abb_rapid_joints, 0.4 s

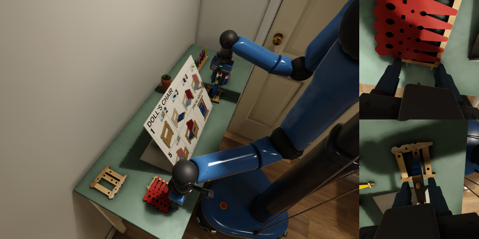R joints -19 5 101 0 -106 97, 441 -88 115, 0 0 -100, -98 -22 0, 32. L joints 54 -9 99 0 -89 -44, 256 452 14, 0 0 -100, 17 -99 0, 60. Torso joints 839. Base. Camera 151 667 784, 34 -52 -79, -79 -61 6
T_ROB_R: MoveAbsJ [-19.3,5.0,101.2,0.3,-106.4,96.8], vmax, fine, tool0;
T_ROB_R: g_MoveTo 32.4;
T_ROB_L: MoveAbsJ [53.5,-9.5,98.7,0.1,-89.0,-43.7], vmax, fine, tool0;
T_ROB_L: g_MoveTo 60.0;
Set_torso [839.1];
Set_base [0.0,0.0,0.0];

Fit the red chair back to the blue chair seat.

T_ROB_R: MoveAbsJ [-19.1,5.3,105.4,0.8,-110.2,96.1], vmax, fine, tool0;
T_ROB_L: MoveAbsJ [54.8,-9.9,103.9,2.2,-93.6,-43.3], vmax, fine, tool0;
T_ROB_L: g_MoveTo 50.1;
